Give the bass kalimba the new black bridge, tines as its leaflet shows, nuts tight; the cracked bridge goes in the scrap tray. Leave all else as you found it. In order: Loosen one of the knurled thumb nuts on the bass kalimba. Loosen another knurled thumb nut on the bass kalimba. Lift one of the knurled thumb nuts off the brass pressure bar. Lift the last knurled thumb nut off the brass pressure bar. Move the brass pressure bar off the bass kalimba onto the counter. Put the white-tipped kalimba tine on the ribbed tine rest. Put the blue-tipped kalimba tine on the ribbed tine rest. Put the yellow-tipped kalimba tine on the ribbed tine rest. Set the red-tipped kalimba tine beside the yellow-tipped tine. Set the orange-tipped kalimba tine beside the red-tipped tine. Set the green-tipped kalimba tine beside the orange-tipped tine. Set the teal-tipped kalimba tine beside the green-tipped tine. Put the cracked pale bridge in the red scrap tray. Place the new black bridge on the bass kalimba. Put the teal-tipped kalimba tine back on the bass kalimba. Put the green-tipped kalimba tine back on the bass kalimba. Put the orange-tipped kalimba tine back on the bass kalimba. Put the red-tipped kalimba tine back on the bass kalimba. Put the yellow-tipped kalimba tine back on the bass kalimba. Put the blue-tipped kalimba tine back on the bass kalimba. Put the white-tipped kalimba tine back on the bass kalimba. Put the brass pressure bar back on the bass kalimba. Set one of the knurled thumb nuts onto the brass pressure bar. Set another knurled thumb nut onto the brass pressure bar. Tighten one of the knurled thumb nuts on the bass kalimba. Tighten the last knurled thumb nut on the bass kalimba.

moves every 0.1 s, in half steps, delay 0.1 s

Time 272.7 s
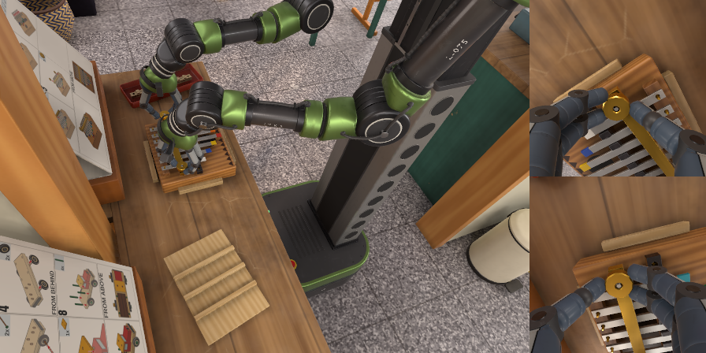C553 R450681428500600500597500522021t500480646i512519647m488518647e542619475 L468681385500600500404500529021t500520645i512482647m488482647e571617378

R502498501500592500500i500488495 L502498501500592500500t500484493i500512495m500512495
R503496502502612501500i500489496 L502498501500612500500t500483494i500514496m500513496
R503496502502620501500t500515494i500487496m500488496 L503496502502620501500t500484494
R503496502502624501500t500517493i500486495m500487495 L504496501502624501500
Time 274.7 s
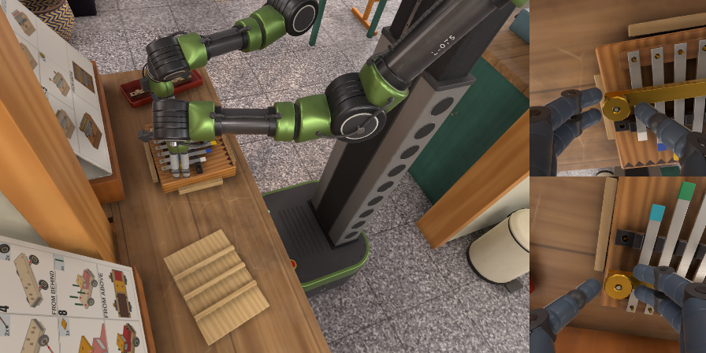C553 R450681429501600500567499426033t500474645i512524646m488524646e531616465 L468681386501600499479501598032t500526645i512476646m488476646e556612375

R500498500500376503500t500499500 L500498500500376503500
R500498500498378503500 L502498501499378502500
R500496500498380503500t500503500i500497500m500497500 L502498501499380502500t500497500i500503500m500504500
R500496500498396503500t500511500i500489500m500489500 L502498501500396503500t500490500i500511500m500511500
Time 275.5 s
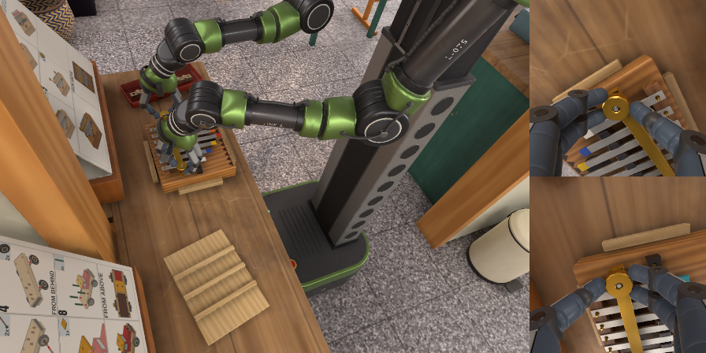C553 R450681428500600500596500527023t500480645i512519647m488519647e543619475 L468681385501600500403501525022t500520645i512481647m488481647e571617378

Rt500516493i500487495m500488495 Lt500489496i500509497m500510497
Rt500514494i500488496m500489496 Lt500489496i500509497m500510497
Rt500515494i500486495m500488496 Lm500510497
Ri500487496
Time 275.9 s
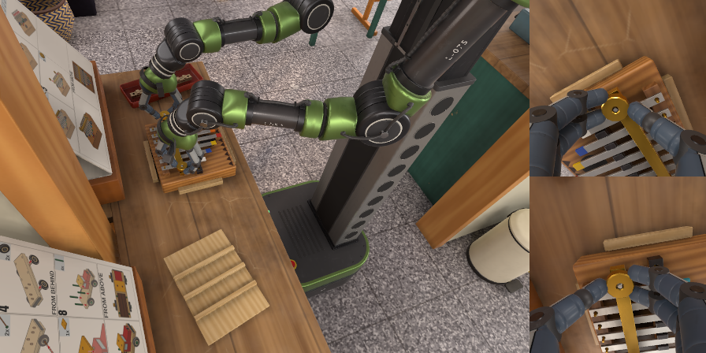C553 R450681428500600500596500530019t500482644i512518645m488518645e543619475 L468681385500600500402500522019t500518644i512482646m488482646e571617378

hold
R502496501500510500500 L502498501500510500500
R502496501500528500500 L502498501500528500500
R503496502500554500500 L503498502500554500500
R503498502500584500500 L503498502500584500500
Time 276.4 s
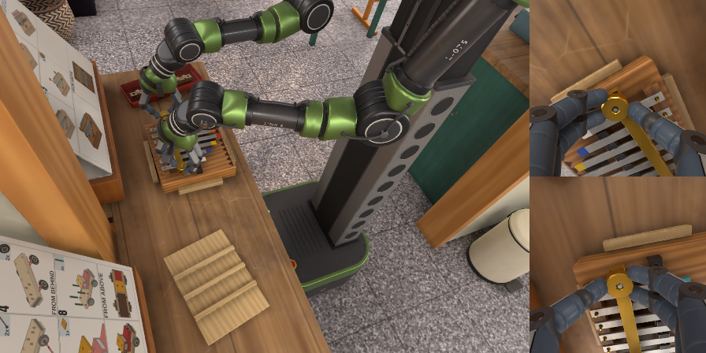C553 R450681428500600500597500525019t500482644i512518646m488518645e543619475 L468681385500600500403500526019t500518644i512482646m488482646e571617378

R503498502502606501500 L503498502500604500500t500488496i500510497m500511496
R503498502502618501500 L504498501500618500500
R503496502502622501500 L504498501502622501500i500510497m500511496
R503496502502624501500 L504498501502624501500t500487495
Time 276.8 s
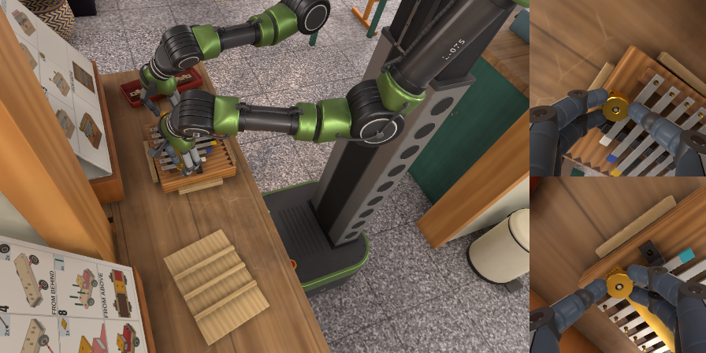C553 R450681429501600500597499477018t500482644i512517646m488517645e539619472 L468681386501600499427501569019t500518644i512483646m488482646e566616377

R503496502502624501500 L504498501502624501500t500485494i500511496m500512496
R504496501502624501500 L504498501503624500500t500484494i500512496m500513496
R504496501503624500500 L504498501503624500500t500484493m500514495
R504496501503624500500 L504498501501624498500
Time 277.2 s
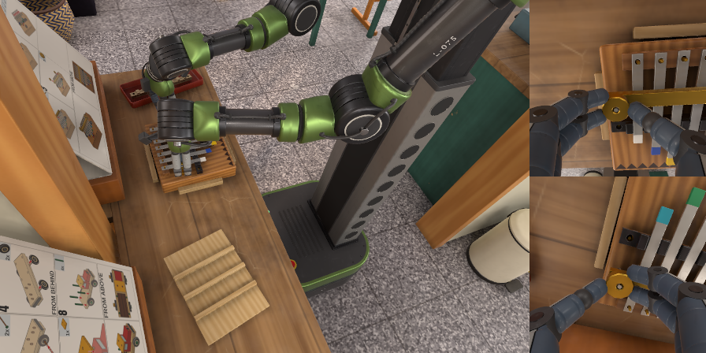C553 R450681429500600499562499421018t500482644i512517646m488517645e532616465 L468681386500600499486501599018t500518644i512483646m488483646e556612375

R504496501503614500500 L504496501501614498500
R504496501503596500500 L504496501501596498500
Rt500508498i500494498m500494498 L504496501501558498500t500492497i500506498m500507498
R504496501501512498500t500499500i500499500m500499500 L503496500500512500500t500501500i500501500m500501500
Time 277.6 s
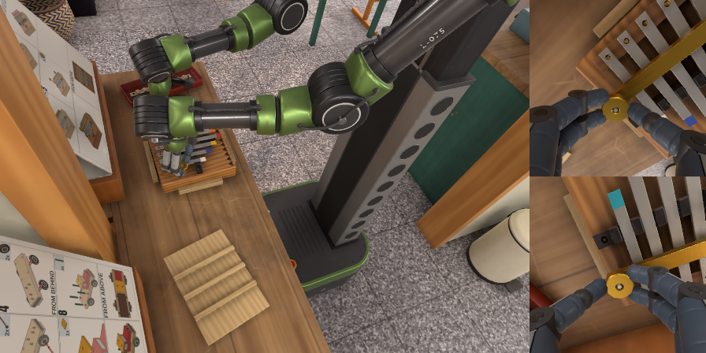C553 R450681429500600500504500400018t500482644i512517646m488517645e522613460 L468681386500600499546501589018t500518644i512483646m488482646e545607375

R503498500500464500500t500499500i500501500m500501500 L503496500500464500500t500502500i500499500m500499500
R503498500500422500500t500498500i500503500m500503500 L503498500500422500500t500502500i500497500m500497500
R503498500500396500500t500497500i500504500m500504500 L503498500500396500500t500503500i500496500m500496500
R502498501500382500500i500503500 L502498501500382500500t500503500i500496500
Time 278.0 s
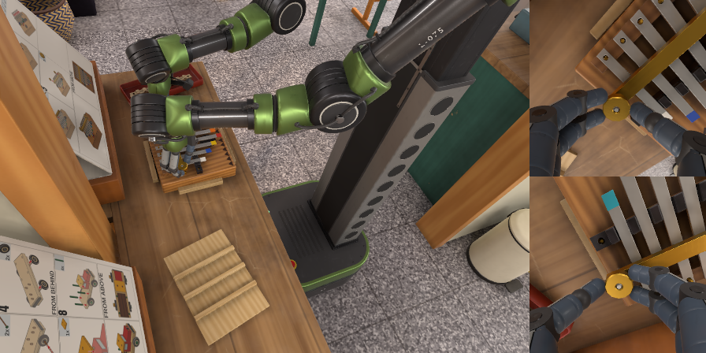C553 R450681429500600500509500400023t500479644i512519646m488519645e523613460 L468681386500600499541500591023t500521644i512481646m488480646e546607375

R500498500500378500500 L502498501502378501500t500503500m500497500
R499498502499378502500i500502500 L500498503502378501500i500497500m500497500
R500498500499378502500t500499500i500502500m500502500 L500498500500378503500t500502501
R500498500500378503500t500498501i500503501m500503501 L500498500500378503500t500502501i500498500m500498500
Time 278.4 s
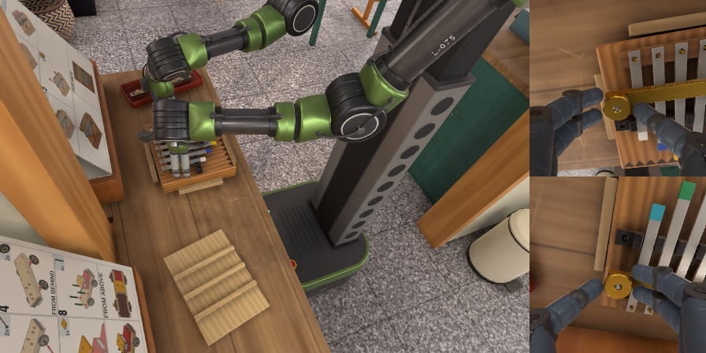C553 R450681429501600500573499432028t500477644i512523646m488522646e534617467 L468681386501600499470501596030t500524644i512477646m488476646e560614375

R502498501500376503500t500497501 L500498500500376503500i500498500
R502498501500376503500 L502498501500376503500
R500496500498386503500t500507500i500492500m500492500 L500496500500386503500t500492500i500508500m500508500
R500496500498406503500t500502500i500498500m500499500 L500498503500406503500t500499500i500501500m500501500
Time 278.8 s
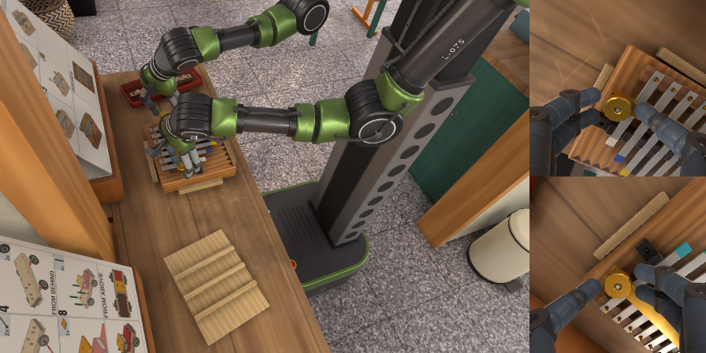C553 R450681429501600501599499484033t500474645i512525647m488524646e540619472 L468681385501600500422501563033t500526645i512475646m488475647e567616377

Rt500508498i500493498m500494499 L499496502t500492498i500506499m500506499
R500498500499488502500t500499500i500494500m500495500 L500498503500488503500t500501500i500504500m500505500
R502500501500536500500i500495500m500496500 L502498501499536502500m500505500
R502500501500576500500i500501501m500499501 L504500501500576500500i500500501m500504501
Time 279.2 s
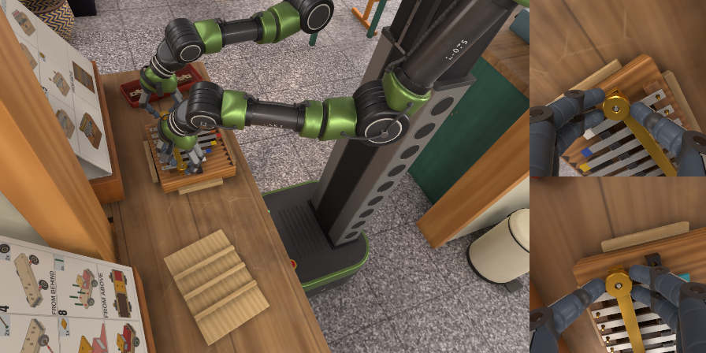C553 R450681429500600500598500521023t500479645i512518647m488519646e542619474 L468681386500600500405500531023t500521645i512481646m488481646e571617378

R502500501500604500500t500506498i500496498m500496498 L502500501500604500500t500494499i500503499m500503499
R502498501502618501500t500514495i500491496m500491496 L500498500502616501500t500486496i500508497m500508497
R499498502502622501500t500519493i500487495m500487495 L500498503502622501500t500481492i500513495m500512494
R500496503502624501500 L502498501502624501500t500483493
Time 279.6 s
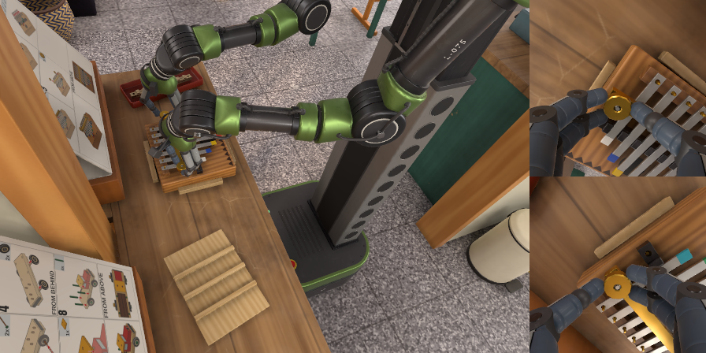C553 R450681429501600500597499477020t500479644i512516646m488517646e539619472 L468681386501600499427501569020t500520645i512482646m488484646e567616377

R502496501502624501500i500488496m500487496 L503496500502624501500t500482493i500514495m500514495
R503496502503624502500m500486495 L503496500503624500500t500483494
R503496502503624502500 L503496500501624498500
R503496502503624500500i500488495 L503496500501624498500
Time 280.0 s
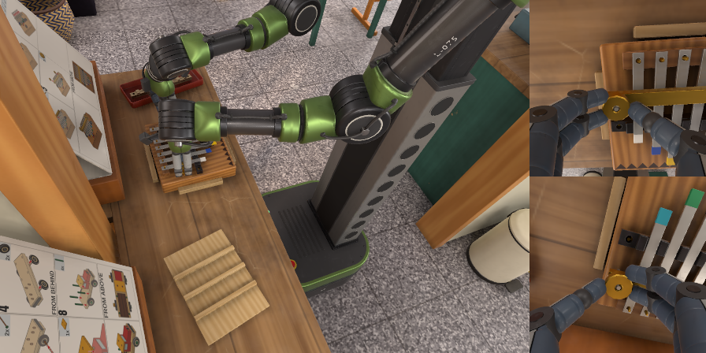C553 R450681429501600499562499421018t500481644i512516646m488517646e531616465 L468681386500600499485501599018t500519644i512483646m488484646e557613375

R503496502503614500500 L504496501501614498500
R503496502501596498500 L503496502501596498500
R503496502503558500500t500508497i500494498m500493498 Lt500491497i500507498m500507498
R502496501500512500500t500499500i500500501m500499500 L503496502501514498500t500501500i500501500m500501500
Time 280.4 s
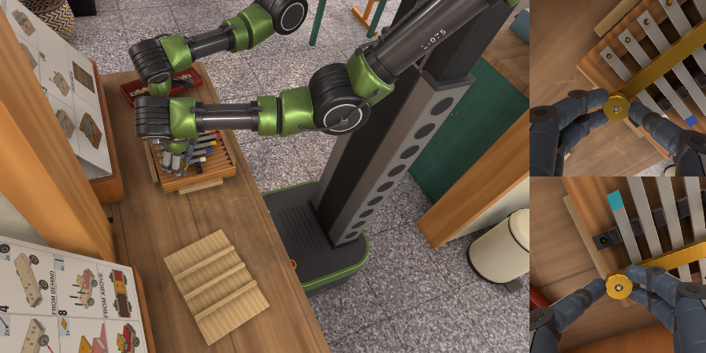C553 R450681429500600500498500400018t500481644i512516646m488517646e521612459 L468681386499600500550500586018t500519645i512483646m488484646e544606375

R502496501500462500500t500498500i500501500m500502500 L503496502498464499500t500502500i500499500m500499500
R502496501500422500500t500498500i500503500m500503500 L502496501498424499500t500503500i500498500m500498500
R502498501500396500500t500497500i500503500m500504500 L502498501498396499500t500503500i500497500m500497500
R500498500500384500500t500497500i500504500m500504500 L503498500500384500500t500505500i500495500m500494499
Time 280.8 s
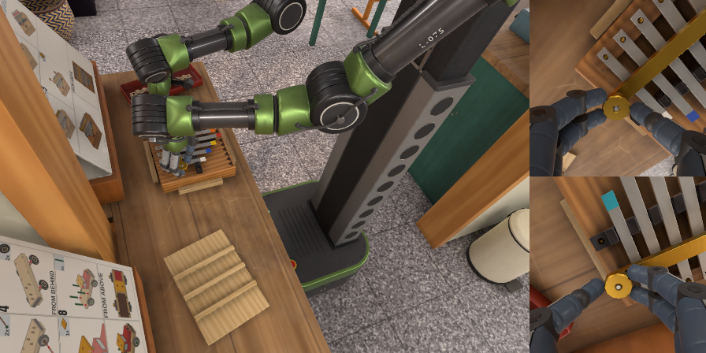C553 R450681429500600500510500400023t500478644i512518646m488519646e523613460 L468681386500600500541500591023t500521645i512481646m488481647e546607375

R500498500502378501500t500497500i500504500m500504500 L503500500502378501500i500495500m500493499
R500498500500378503500i500505500m500504500 L502498501502376501500m500495500
R500498500500376503500t500499501 L500498500502376501500
R502498501499376502500t500499501 L500498500500376503500
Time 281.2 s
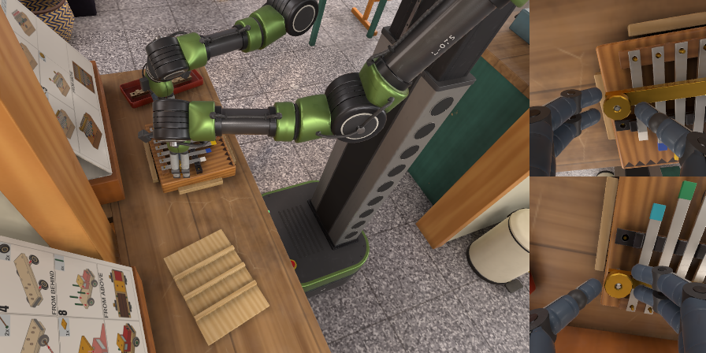C553 R450681429501600500567499426031t500475644i512523646m488523646e532616466 L468681386501600499479501598033t500526645i512476646m488475646e557613375

R502498501499376502500t500499501 L500498500500376503500
R502498501499378502500i500501500 L500498500500376503500
R501498498498388503500t500508500i500492500m500492500 L500498500500388503500t500493500i500508500m500508500
R498496499498406503500t500502500i500499500m500499500 L499498502500406503500t500489500i500511500m500512500
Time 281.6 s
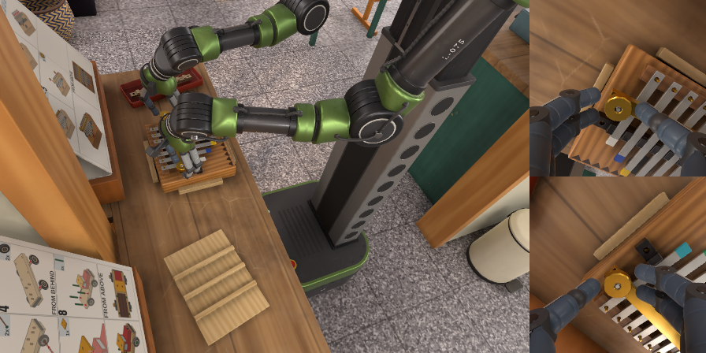C553 R450681429502600501599498484034t500474645i512525646m488525646e540619472 L468681385501600500422501563034t500526645i512475646m488474646e567616377

R498496499498432503500t500508498i500494499m500494499 L499498502500432503500
Rt500499500i500495500m500495500 Lt500498499i500501499m500501499
R502500501499482502500t500499500i500496500m500496500 L503498500499482502500t500492496i500505497m500505497
Ri500501501m500496501 Lt500485493i500511495m500511495
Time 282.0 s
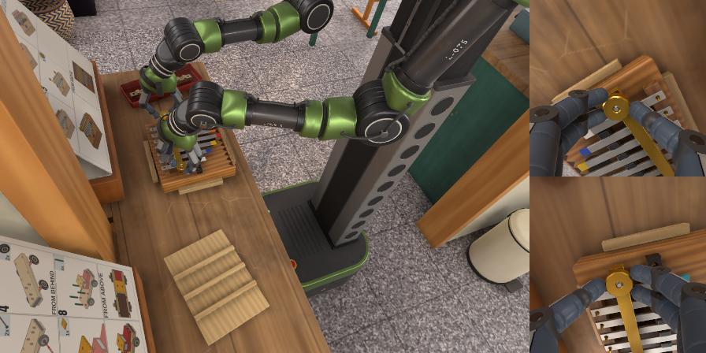C553 R450681429500600500596500527023t500480645i512520646m488520646e543619475 L468681385500600501403500525021t500520646i512482647m488482647e571617378

Rt500505499i500497499m500497499 Lt500485493m500512495
Rt500513496i500491497m500492497 Lt500483493i500513495m500513495
Rt500519492i500485494m500487494 Li500513496
Rt500514495i500488496m500489496 L503496500
